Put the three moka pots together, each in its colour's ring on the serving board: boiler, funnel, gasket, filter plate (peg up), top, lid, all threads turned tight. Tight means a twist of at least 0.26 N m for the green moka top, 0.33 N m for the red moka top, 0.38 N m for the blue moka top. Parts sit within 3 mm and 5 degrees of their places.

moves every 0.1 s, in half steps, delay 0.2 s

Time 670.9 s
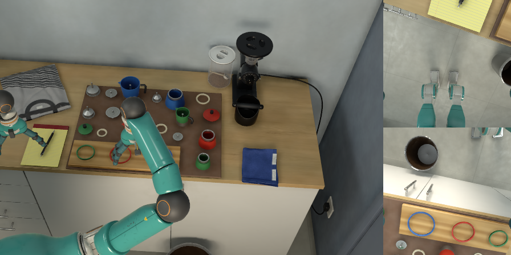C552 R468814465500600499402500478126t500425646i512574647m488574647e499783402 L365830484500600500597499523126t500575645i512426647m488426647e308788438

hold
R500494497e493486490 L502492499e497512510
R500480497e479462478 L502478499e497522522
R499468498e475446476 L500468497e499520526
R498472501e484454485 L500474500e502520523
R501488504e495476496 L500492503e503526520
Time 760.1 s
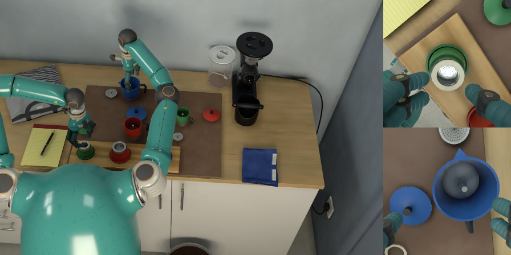C552 R450857594500600499513501599092t500445646i512554647m488554647e491814532 L410861517499600500566500575036t500527645i512474646m488474647e339785509

R499500506502496499500
hold
hold
R496526498503500500500
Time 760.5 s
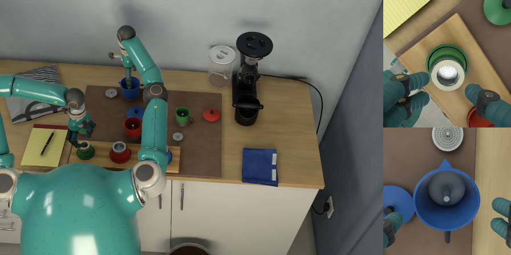C552 R449858599500600500502500600092t500445646i512554647m488554647e481815533 L410861517499600500566500575036t500527645i512474646m488474647e339785509

R493546498
R496546501
R497536500
R497526500
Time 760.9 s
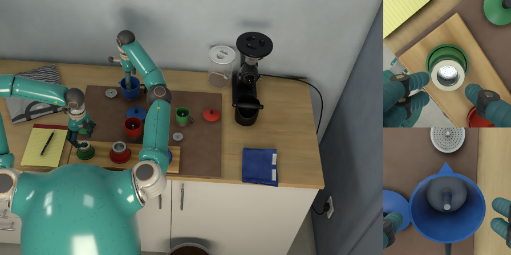C552 R448864598500600501502499600092t500445646i512554647m488554647e484817534 L410861517499600500566500575036t500527645i512474646m488474647e339785509

R500518500
hold
R500504500
R500500500
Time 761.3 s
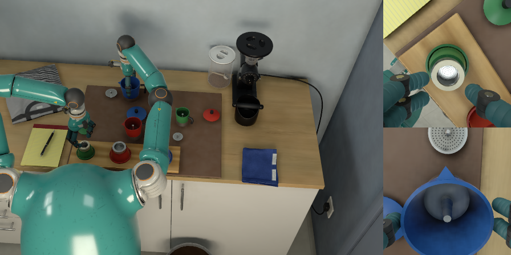C552 R447870598500600501502499600092t500445646i512554647m488554647e485821534 L410861517499600500566500575036t500527645i512474646m488474647e339785509

hold
Rt500507500i500497500m500497500
R500500500500502500500t500514500i500489500m500489500
Rm500489500
R500500500500502500500t500497500i500489500m500489500
Rt500499500i500499500m500499500
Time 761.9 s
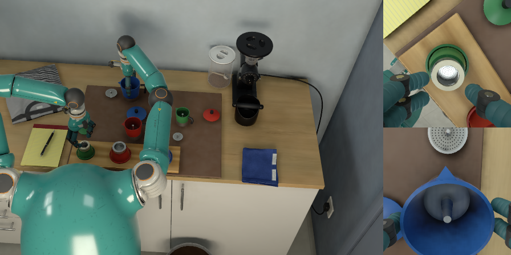C552 R447870598500600501503499600079t500452646i512549647m488549647e485821534 L410861517499600500566500575036t500527645i512474646m488474647e339785509

Rt500509500i500494500m500494500
Rt500521499i500491500m500491500
Rt500521498i500488499m500488499
Rt500522497i500484498m500484498
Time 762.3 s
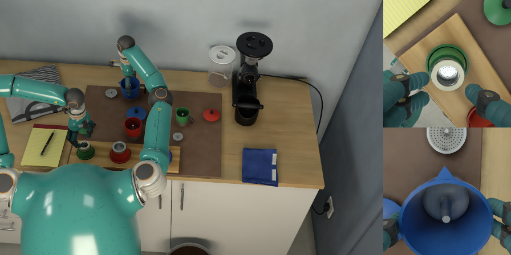C552 R447870598500600501503499600078t500451646i512546647m488546647e485821534 L410861517499600500566500575036t500527645i512474646m488474647e339785509

Ri500483498m500483498
R500494497
R507466482500496500500
R513434463500492500500
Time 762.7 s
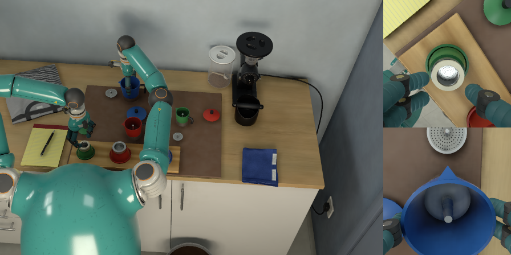C552 R447870598500600501503499600076t500453646i512547647m488546647e485821534 L410861517499600500566500575036t500527645i512474646m488474647e339785509

R523422436500488500500
R532428415498486501500
R538436403498484501500e596462462 Le500500500
R537440396498484501500e588456455
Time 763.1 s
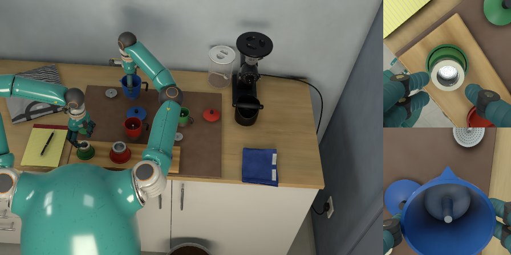C552 R451856588500600501496499600076t500453646i512547647m488546647e495815532 L410861517500600500566500575036t500527645i512474646m488474647e339785509

R538446390498484501500e580458451
R540452389497482500500e577462443
R542460388497482500500e571466441
R540466386497482500500
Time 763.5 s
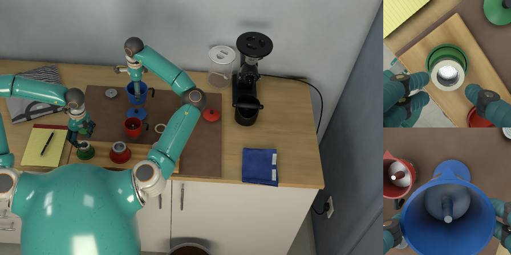C552 R460844565500600501484499599076t500453646i512547647m488546647e515807522 L410861517500600500566500575036t500527645i512474646m488474647e338785509

R536474397496484501500
R530482416498488501500
R519490451498494501500
R505494484497498500500
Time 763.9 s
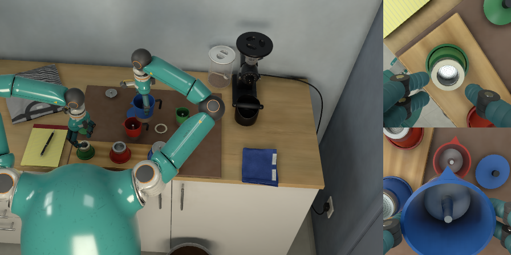C552 R469837540500600501471499596076t500453646i512547647m488546647e533802506 L410861517500600500566500575036t500527645i512474646m488474647e339785509

hold
hold
R500500500
hold
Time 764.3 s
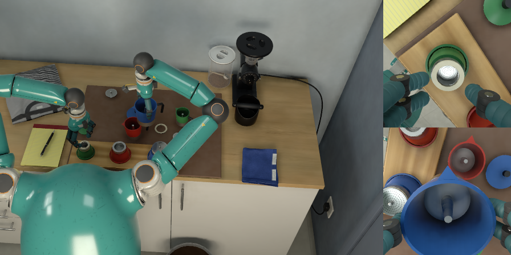C552 R470836537500600500470500595076t500453646i512547647m488546647e533802505 L410861517499600500566500575036t500527645i512474646m488474647e339785509

B500500496
B500500483
B500500469
B500500462
B500500469
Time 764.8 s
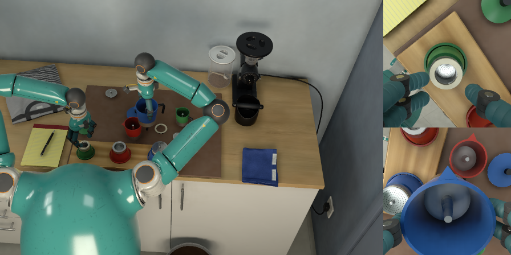C552 R472836536500600500472500596076t500453646i512547647m488546647e535802503 L412861518500600500567500574036t500527645i512474646m488474647e340785511

B500500485
hold
hold
hold
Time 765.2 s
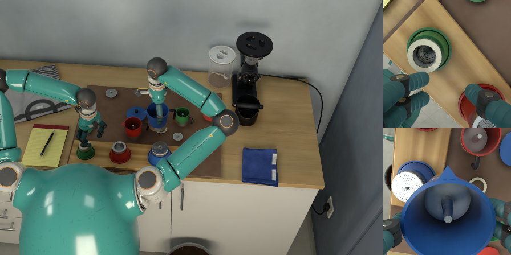C552 R482836531500600500480500598076t500453646i512547647m488546647e541802493 L420861518499600500574500568036t500527645i512474646m488474647e348785517

hold
R505508469
R509516438
R512518429
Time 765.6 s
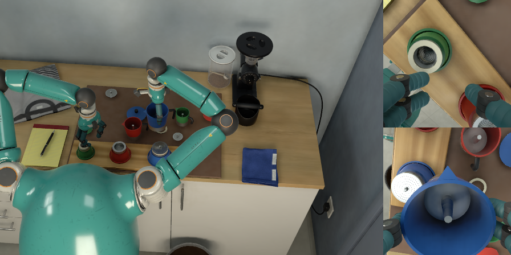C552 R481837531500600500480500598076t500453646i512547647m488546647e542802492 L419861518499600500573500568036t500527645i512474646m488474647e347785517

R513518433
R508522447
R504526462
R505528479
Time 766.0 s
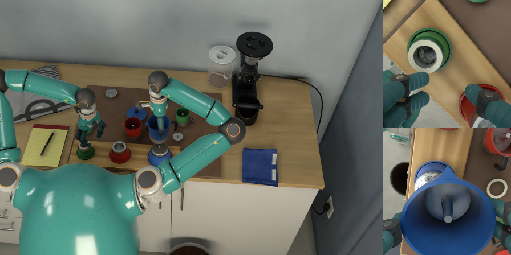C552 R484840518500600500480500598076t500453645i512547647m488546647e547803484 L419861518500600500573500568036t500527645i512474646m488474647e347785517

R501530492
R499526498
R500522500
R501518502
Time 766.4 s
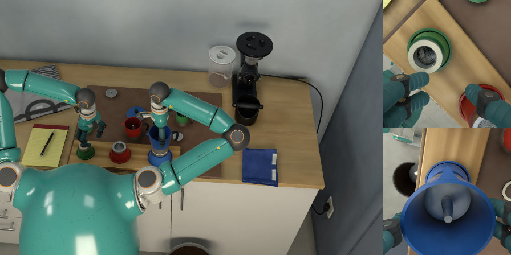C552 R485847512500600500480500598076t500453645i512547647m488546647e550805480 L419861518499600500573500568036t500527645i512474646m488474647e347785517

R500514500
R500508500
hold
hold
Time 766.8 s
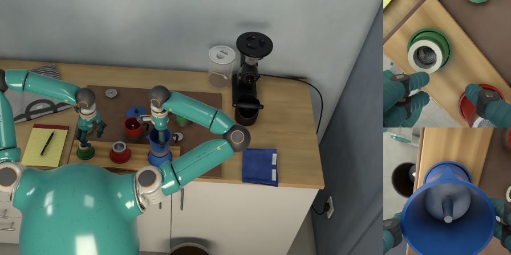C552 R485851512500600500480500598076t500453645i512547646m488546646e551806480 L419861518499600500573500568036t500527645i512474646m488474647e347785517

Rt500510500i500491500m500491500 L526492528500520500500t500505500i500495500m500494500
R502502499500502500500t500499500i500499500m500499500 L550484558500540500500
Rt500498500i500501500m500501500 L567482577500552500500t500505500
Rt500497500i500503500m500503500 L576484586499560498500m500498500
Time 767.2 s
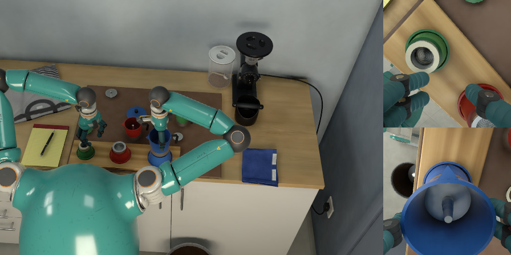C552 R484851512500600500480500598076t500453646i512547646m488547646e551806479 L421860521500600501577500563038t500528645i512473646m488473647e349786518

Rt500497500i500504500m500504500 L578492589499562498500e579536524
R500494500499502498500t500495500i500505500m500505500 L577502592500564500500e587540518
R500464500500506500500e494484502 L577512592502564499500e595548512
R498436501498516501500i500502500m500502500e491476502 L575520589502560499500e598550505
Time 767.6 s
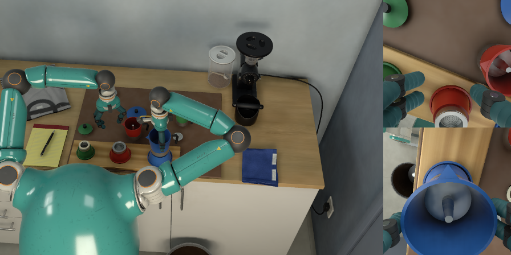C552 R485852512500600500481500598083t500450646i512550646m488550646e551806479 L437857539500600499597500525047t500533645i512469646m488469647e365793524

R500446500498538501500 L566520576503552498500
R500474500500558500500 L551522559502542499500
R500490500500566500500 L529514533502524499500
R500496500500566500500 L510504510
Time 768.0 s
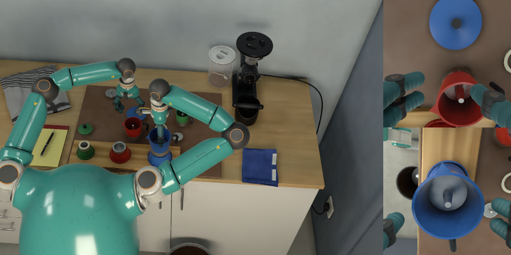C552 R485841512500600500502500600090t500446646i512553646m488553646e549802480 L454861559500600499597500477047t500533645i512469646m488469647e391806525

R499500498500558500500
R499500498500546500500
R500500500500526500500
R501500502500508500500
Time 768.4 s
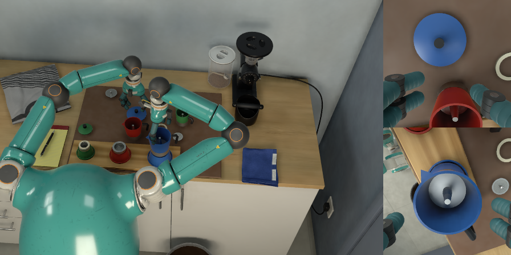C552 R485840512500600500547500588090t500446646i512553646m488553646e549802480 L456862562500600499596500471047t500533645i512469646m488469647e392807524

hold
hold
L500500500500502500500
hold
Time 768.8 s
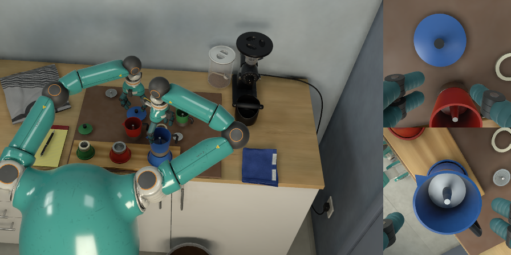C552 R485840512500600500553500585090t500446646i512553646m488553646e549802480 L456862562500600500596500471047t500533645i512469646m488469647e392807524

L500500500500500500500 B500500495
B500500481
B500500463
B500500450
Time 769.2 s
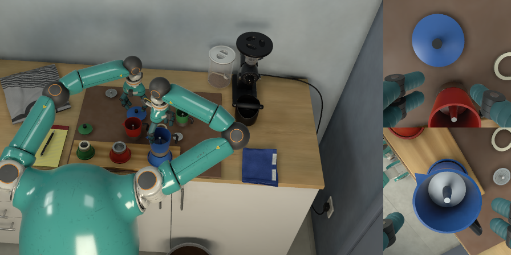C552 R486840511500600500554500584090t500446646i512553646m488553646e549802479 L458862562500600500595500469047t500533645i512469646m488469647e393807525

B500500446
B500500450
B500500463
B500500483
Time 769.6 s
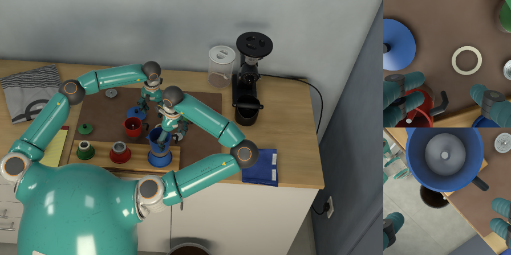C552 R499840499500600500567500574090t500446646i512553646m488553646e556802456 L480862554500600500589500454047t500533645i512469646m488469647e410807528

hold
hold
hold
hold
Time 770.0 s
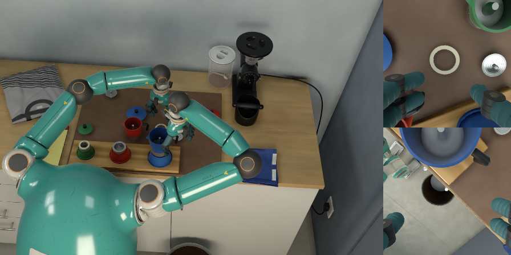C552 R501840497500600500570500572090t500446646i512553646m488553646e557802452 L483862552500600500587500451047t500533645i512469646m488469647e413807528

L500534503
L499570508
L500576510
L500564507
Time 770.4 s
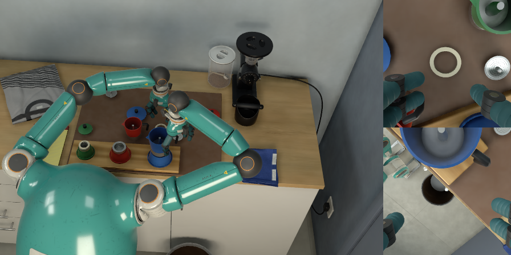C552 R501840497500600500569500572090t500446646i512553646m488553646e557802452 L483870553500600500587500451047t500533645i512469646m488469647e413811530

L501548504
L500536500
L500524500
L498518501
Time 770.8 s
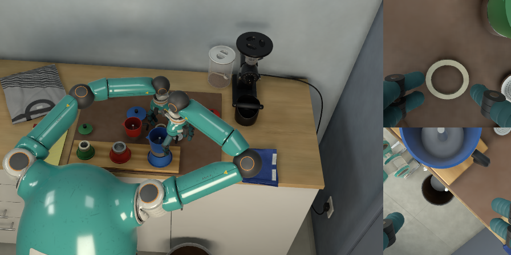C552 R501840497500600500570500572090t500446646i512553646m488553646e557802452 L483881554500600500587500451047t500533645i512469646m488469647e413817531

L500510500
L500502500
hold
hold
